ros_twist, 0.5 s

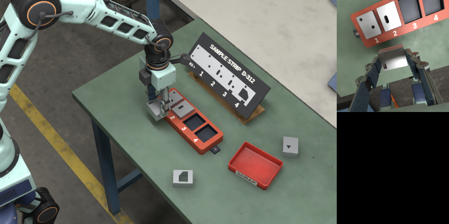R 516 -36 112, -1 1 -100, 4 -100 -1, 55. Camera 20 -922 1411, 31 52 -80, 85 -52 -1

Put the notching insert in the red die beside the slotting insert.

twist: {linear: {x: 0.078, y: -0.053, z: 0.006}, angular: {x: 0.01, y: -0.02, z: 1.65}}
gripper: {position: 0.046}
